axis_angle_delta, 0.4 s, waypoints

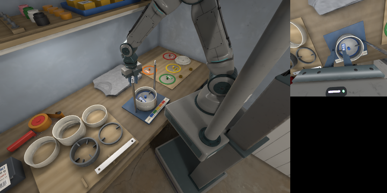R 393 297 205, -1 -1 -100, 18 -98 1, 26. Base. Camera -195 511 736, 62 -30 -73, -47 -88 -3

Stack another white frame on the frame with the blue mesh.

position: -1.2 9.4 -1.7; rotation: 0.00 0.00 -1.00 17.9
base: 0.0 0.0 0.0
